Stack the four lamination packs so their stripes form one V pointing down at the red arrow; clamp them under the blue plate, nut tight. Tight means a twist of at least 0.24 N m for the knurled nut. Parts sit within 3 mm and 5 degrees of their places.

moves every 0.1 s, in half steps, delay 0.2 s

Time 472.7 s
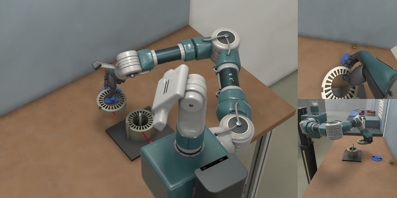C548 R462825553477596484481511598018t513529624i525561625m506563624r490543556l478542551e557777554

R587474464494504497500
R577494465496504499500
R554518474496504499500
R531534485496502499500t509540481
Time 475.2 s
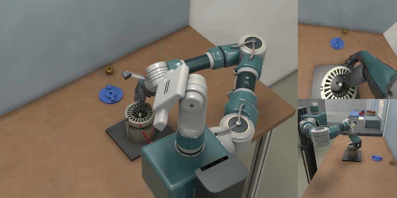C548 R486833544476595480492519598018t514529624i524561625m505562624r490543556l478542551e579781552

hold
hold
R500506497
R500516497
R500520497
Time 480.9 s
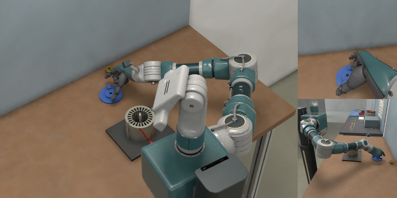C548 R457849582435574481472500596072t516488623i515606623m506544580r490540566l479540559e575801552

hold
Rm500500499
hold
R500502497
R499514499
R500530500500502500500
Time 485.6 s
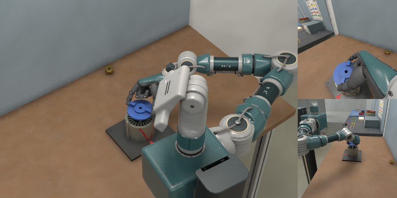C548 R487826533467574441412500548057t515497625i515594626m506545563r490542556l478541551e606788540

hold
R499502499
R497506497501500499500
R497510497e497496503
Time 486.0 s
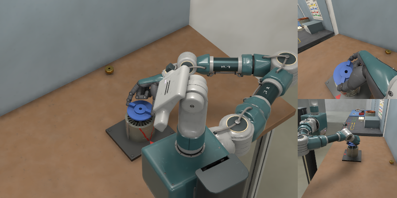C548 R487826533467574441412500548057t515498625i515594626m506545563r490542556l478541551e606789540

R497510497501500499500
R497510497501500499500
R498510496
R500510497
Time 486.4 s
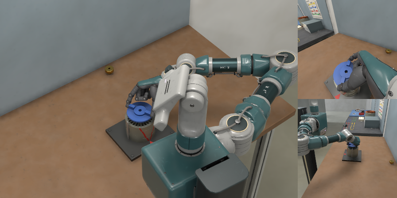C548 R487828533468575442412500548057t515498625i515594626m506545563r490542556l478541551e605788540

R500510497
R500508497
R500508497
R499508499
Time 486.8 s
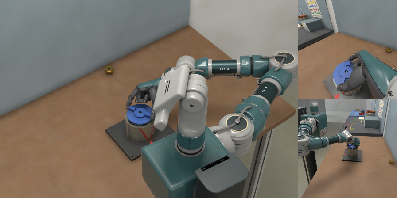C548 R487831533468575442412501548057t515498625i515594626m506545563r490542556l478541551e605789540

R499510499
R498510496
R498506496
hold
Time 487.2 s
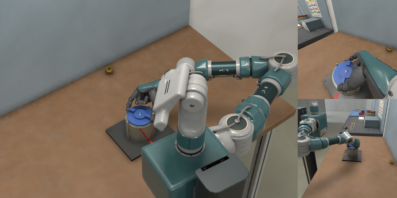C548 R487833533468575442412500548057t515498625i515594626m506545563r490542556l478541551e604790540

hold
Rt500517501i500483501
R497500497t500503500i500497500
Rt500499500i500501500
Rt500499500i500501500
Rt500499501i500502501
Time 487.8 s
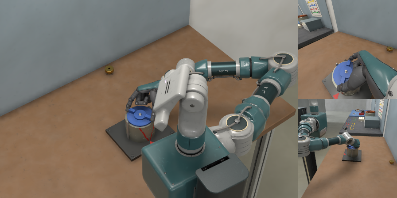C548 R487834533468575442412500548059t516496624i515595625m506545563r490542556l478541551e604790541

Rt500499500i500502500
Rt500498500i500502500
hold
R500496494
R500480494t500501500
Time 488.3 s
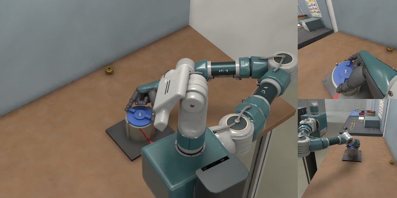C548 R487834534468575442412500548065t516492624i515598626m506545563r490542556l478541551e604790541

R499460499500502500500
R492446517500512500500t500501500i500502499m500500501r500500501l500500501
R484444537500524500500i500503499m500499505r500500503l500499503
R475470562500538500500m500500506r500499503l501497504
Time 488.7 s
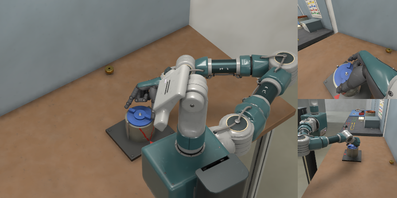C548 R486829534468575442413500549064t516492624i515598626m506545563r490542556l478541551e604789540

R470500579499550501500t500499500m500500506r500498506l501498505e487484507
R466518586499556501500m500500506r500499505l500499503e476486513
R464520587501558501500l500500502
R464520584501558499500m500500503r500500502l500500502
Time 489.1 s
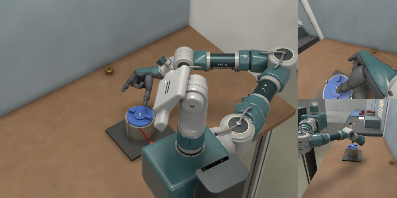C548 R481824548452574453431501572064t516492624i515598626m506544570r490541562l479539556e603785541

R466522586503558497500r500500502
R463524586504558493500l501500502
R460526586505558489500r500500502
R460526583505556486500
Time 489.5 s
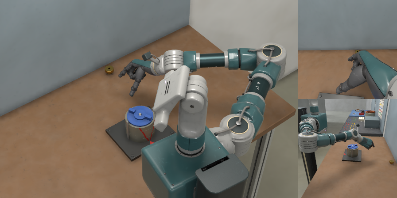C548 R473828568439575476464501593065t516492624i515598626m506544574r490541565l478539558e595786546

R461528582504556482500e399502531
R461530582501554479500
R460530580498554476500
R461534579496552475500
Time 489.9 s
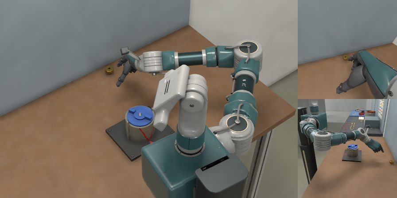C548 R466834586443582501503501600065t516492624i515599626m506544574r490541566l479539559e577788553

R461532579495552473500
R464532576494550475500
R465532569491546478500
R474534550492534482500
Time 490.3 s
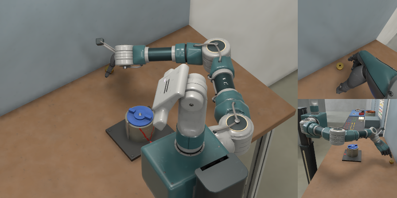C548 R458841604461591516539501592065t516492624i515599626m506544574r490541566l479539559e551788555

R484534532494522489500
R495522514498512493500
hold
hold
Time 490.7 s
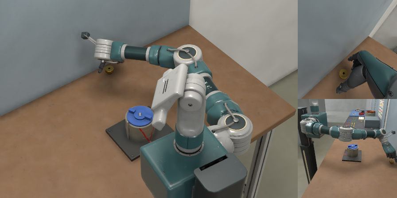C548 R454848615474595518557501582065t516492624i515599626m506544574r490541566l479539559e528791550

R498500496500500500500
hold
R498500496t499500500m500500501
Rt499499500i502504499m500500510
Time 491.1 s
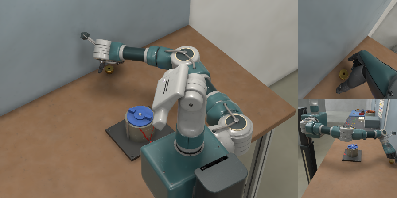C548 R454848615475595518558500581065t516492624i515599626m506544574r490541566l479539559e526791549

Rt500498499i505505499m499511532
Rt500497499i507506499m499540547
Rt500497499i506504499m500554537
Rm501548517
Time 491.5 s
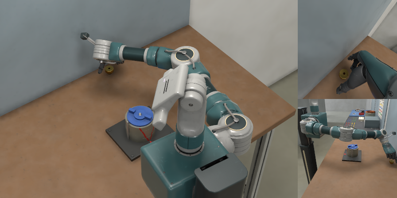C548 R454848615475595518558500581070t515491624i519603625m505548598r490541566l479539559e526792549

Rm501527502
Rt500499500
hold
hold
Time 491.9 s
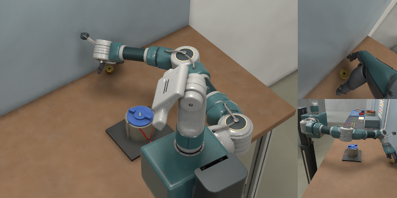C548 R454848615475595518558500581096t515488623i523605625m506604626r490541566l479539559e526792549

R500500497i500499500m500499500
R504514496t500506501i500494500m500493500
R507530496t500511501i500489500m500488500
R507540496t500512501i500490500m500487500
R503536497t500513500i500490500m500488500
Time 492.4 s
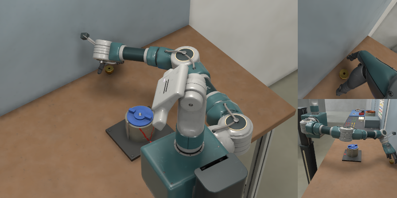C548 R454849615475595518558500581096t515489623i523601626m506603625r490541566l479539559e526792549

R500522497t500512500i500488500m500488500
Ri500495500m500494500
Rt500506500i500499500m500497500r500500499
Rt500501500i500498500m500498500r500499500
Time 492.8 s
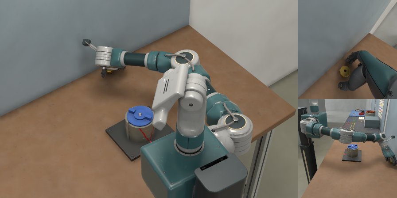C548 R455856615475595518558500581066t515506624i523586626m506587625r490541566l479539559e526796549

Rt500504500i500496500m500495500
Rt500504500i500496500
Rt500505500i500495500m500495500
Rt500504500i500495500m500495500
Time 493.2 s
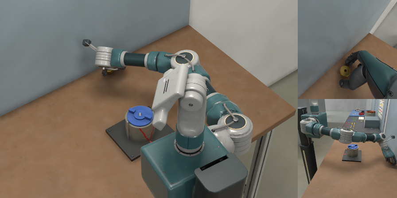C548 R455856615475595518558500581055t515512624i523582626m506581625r490540566l479539559e526796549

Rt500504500i500495500m500495500
Rt500504500i500495500m500495500
Rt500504500i500494500m500495500
Rt500504500i500494500m500495500
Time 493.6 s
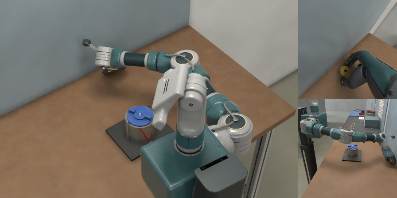C548 R455856615475595518558500581044t515517624i523576626m506575625r490540566l479539559e526796549

Rt500504500i500494500m500495500
Rt500499500i500494500m500495500
Ri500494500m501495500
Ri500499500m501495500
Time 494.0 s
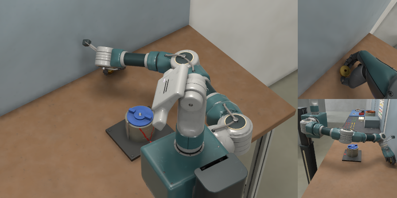C548 R455856614475595518558500581033t515521624i523569626m506568625r490540566l479539559e526796549

Rm500495500
Rt500503500i500497499m499500500
Rt500510499i500493499m500498499r500501499l500500499
Rt501512498i500493498m500497498r500500497l500500497
Rt501513498i499493498m500495498l501500497
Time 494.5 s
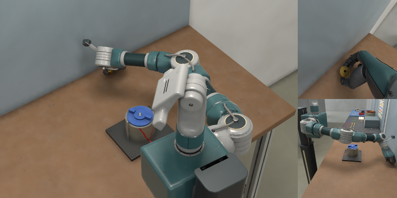C548 R455856615475595518558500581033t515518625i523566626m506564626r490540566l479539559e526796549

Rt501513498i499492498r500500497
R500496497r500500497l501501497
R500480497r500500497
R501458496500498500500m500495498r500500497l500500498
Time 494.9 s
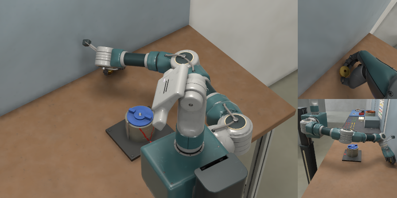C548 R455856615475595518558500581030t515520624i524565626m506564625r490540563l479539556e526796549

R507434481500492500500t502514497r500501497l500500498
R515424464500482500500i498491498
R527436437500466500500t503516496i498490497m500494497r500501498l500501498
R534458414500454500500t503517496m500493497r500501498
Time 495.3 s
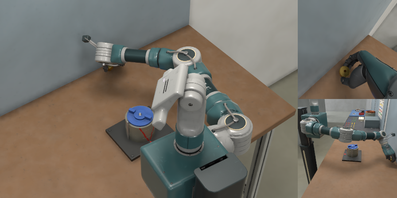C548 R455849613475595517556500583029t514520624i525565626m506564625r490540559l479539553e529792550

R541470398500446500500l500501499
R541472396500444500500r500501499l500501499
R541472396499442499500
R540472394499442499500
